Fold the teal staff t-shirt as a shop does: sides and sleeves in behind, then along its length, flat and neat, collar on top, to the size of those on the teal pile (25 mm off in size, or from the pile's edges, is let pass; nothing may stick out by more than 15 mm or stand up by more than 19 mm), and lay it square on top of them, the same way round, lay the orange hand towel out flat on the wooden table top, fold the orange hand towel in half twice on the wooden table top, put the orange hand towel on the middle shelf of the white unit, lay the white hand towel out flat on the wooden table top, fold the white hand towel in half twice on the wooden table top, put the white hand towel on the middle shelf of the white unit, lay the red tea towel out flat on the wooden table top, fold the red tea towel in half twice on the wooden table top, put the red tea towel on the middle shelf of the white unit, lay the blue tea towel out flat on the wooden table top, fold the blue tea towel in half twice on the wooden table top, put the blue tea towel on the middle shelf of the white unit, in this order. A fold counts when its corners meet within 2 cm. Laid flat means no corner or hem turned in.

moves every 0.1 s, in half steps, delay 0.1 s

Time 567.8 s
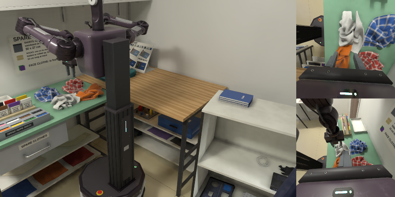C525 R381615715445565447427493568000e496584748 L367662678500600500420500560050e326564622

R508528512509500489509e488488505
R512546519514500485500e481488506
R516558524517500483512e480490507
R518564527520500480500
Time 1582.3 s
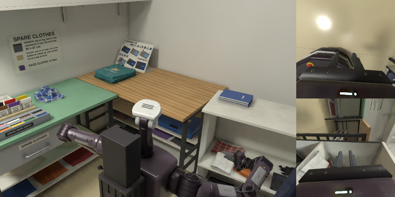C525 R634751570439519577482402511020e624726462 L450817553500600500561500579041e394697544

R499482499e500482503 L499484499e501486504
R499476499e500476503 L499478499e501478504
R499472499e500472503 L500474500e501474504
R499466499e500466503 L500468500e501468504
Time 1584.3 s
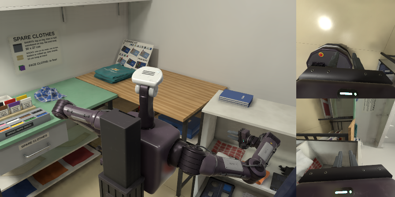C525 R634708570439519577482402511020e624686461 L450774553500600500561500579041e393657542

R499458499e500458506 L499460499e502460506
R499460499e500458506 L500460500e502462506
R499456499e500458503 L500458500e501462501
R499456499e500458503 L499458499e501460501
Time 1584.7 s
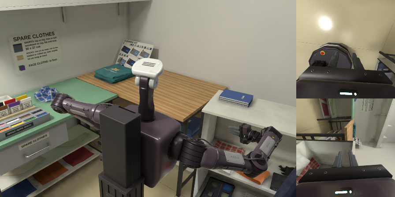C525 R634700570439519577482402511020e624677461 L450766554500600500561500579041e393648542

R499462499e500460503 L499462496e501464504
R497464497e498462504 L500464497e501466504
R497458497e498458504 L500460500e501462504
R499454499e500454503 L500454500e501456504
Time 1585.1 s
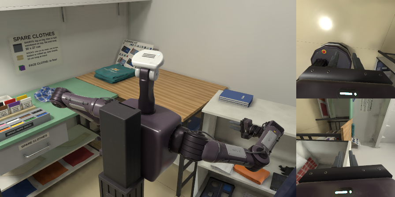C525 R634690570439519577482402511020e624668461 L450756554500600500561500579041e393639542

R499456499e501456504 L499458499e501458504
R499456499e500458503 L499458499e501460501
R499460499e500460503 L499460499e501462501
R499462496e498462504 L499462499e500464503
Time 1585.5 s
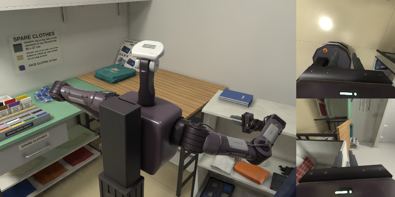C525 R634682570439519577482402510020e624659461 L450748553500600500561500579041e393630542

R499460496e498460504 L499460499e501464504
R499458499e500458506 L499458499e501462504
R499460499e500460506 L499462499e502464506
R497462497e498462504 L499464499e501466504
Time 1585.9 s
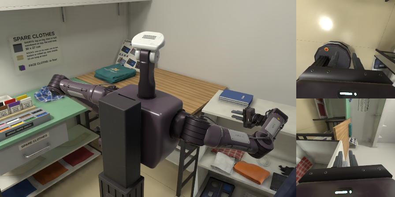C525 R634673570439519577482402511020e624651461 L450739553500600500561500579041e393621542

R497458497e500458503 L500460497e501462504
R497456497e500456503 L500458500e501460504
R499456499e501456504 L499458499e501460504
R499460499e500460506 L499460499e501462504
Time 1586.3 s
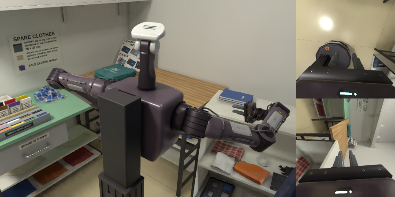C525 R634665570439519577482402510020e624641461 L450731553500600500561500579041e393612542

R499462499e500460506 L499462499e501464504
R497462497e498460504 L499462499e501464504
R497460497e498458504 L499462499e502462506
R497464497e500458506 L499464499e504462510
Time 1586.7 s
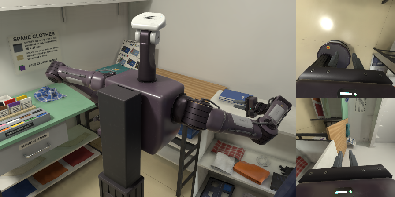C525 R634657570439519577482402511020e624633461 L450723554500600500561500579041e393604543

R499470499e498462507 L500470497e503468513
R499476499e500472506 L500478497e504478510
R499482499e500482506 L500484500e501486504
R497488497e498490504 L499490499e501492501
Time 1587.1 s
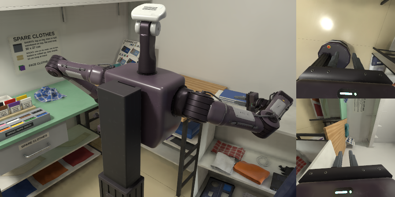C525 R634652570439519577482402511020e624627461 L450718554500600500561500579041e394598544

hold
hold
L500498500
hold
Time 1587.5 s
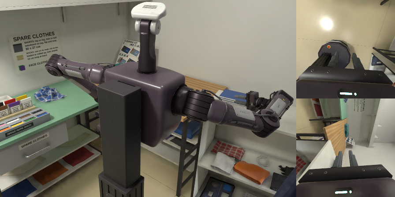C525 R634651570439519577482402510020e623627461 L450717554500600500561500579041e394597544

hold
R499494499 L499496499
R499484499e501484504 L499484499e501488501
R499468496e500468503 L500468497e501472501
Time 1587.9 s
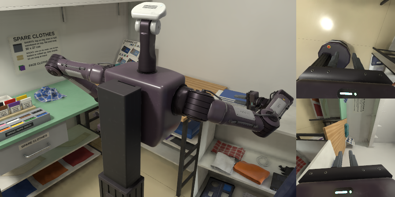C525 R634650571439519577482402511020e624625461 L450716554500600500561500579041e394596544

R499452496e500456503 L499454496e500460500
R497446497e500454503 L497448497e499456496
R497452497e501456504 L499454499e500458500
R497460497e500458506 L499460499e501462504
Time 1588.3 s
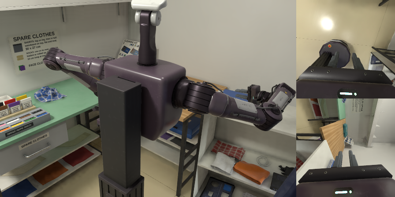C525 R634639570439519577482402510020e624616461 L450706553500600500561500579041e393587542

R499462499e500458506 L499462499e502462509
R499470499e498460507 L499470499e505466514
R497484497e498476507 L499486499e503482513
R497496497e500492506
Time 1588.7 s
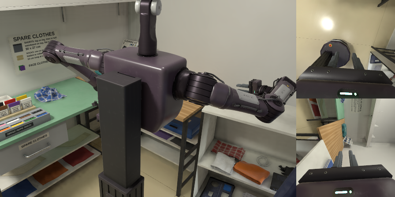C525 R634634570439519577482402510020e623609461 L450700553500600500561500579041e394580544

hold
hold
hold
R490502495496504501500 L507494505501500499500
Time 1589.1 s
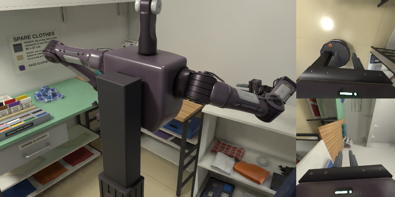C525 R634634570439519577482402511020e624609461 L450700554500600500561500579041e394580544

R485508495490510501503 L515488511503500497500
R481512490484516500500 L524484518504500496500
R479512489482520500500 L531480523504500496500
R477516489480520502500 L533478525507500496500
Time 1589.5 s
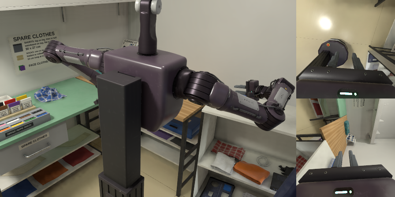C525 R630637569448528581485404523023e622616452 L455697558502600503561497579041e394581545

R475516490479520500500 L532478527507500496500
R474516491479522500500 L534478529506500495500
R474516491480522502504 L534478529506500495500
R474516489480522502500 L534478526506500495500
